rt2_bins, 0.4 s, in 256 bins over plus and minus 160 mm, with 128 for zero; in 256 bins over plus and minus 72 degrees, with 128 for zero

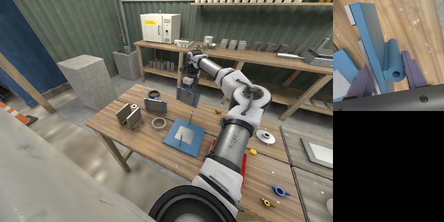R 844 193 140, -1 0 -100, 98 -18 -1, 40. Base. Camera 244 39 562, 63 34 -70, 47 -88 0

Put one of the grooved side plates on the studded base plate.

0 119 124 185 128 128 129 186 128 128 128
